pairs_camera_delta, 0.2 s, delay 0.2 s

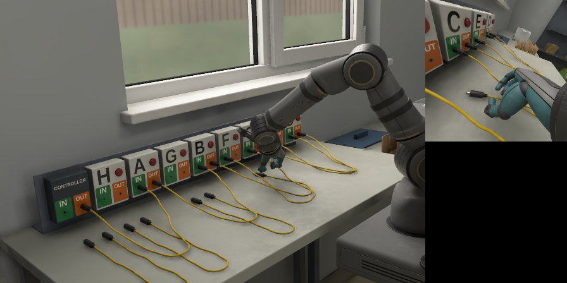R 167 88 1439, -23 79 57, 79 -20 58, 11, tips 15 23 90, 14 56 91, 5 37 62. Base. Camera 487, -6 -97 -25

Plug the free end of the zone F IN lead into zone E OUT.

position x=-4 y=+18 z=+21 rotation rx=-0.6 ry=-14.7 rz=-4.3 grip=-4 thumb thumb_x=+0 thumb_y=+4 thumb_z=+0 index index_x=+0 index_y=-4 index_z=+0 middle middle_x=+0 middle_y=+0 middle_z=+0 | base forward=+0 left=+0 turn_left=+0.0
